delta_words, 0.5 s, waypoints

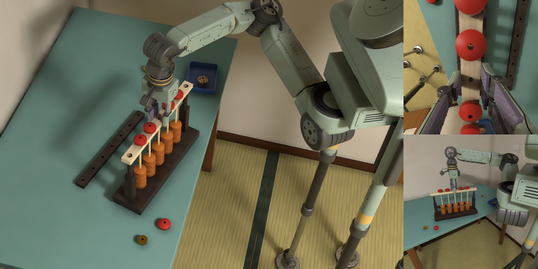R -25 1329 1215, 0 100 0, -88 0 47, 27. Base. Camera 2300, 5 75 66, 100 -7 0

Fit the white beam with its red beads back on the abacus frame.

R down 21 tipaway 0 close 13
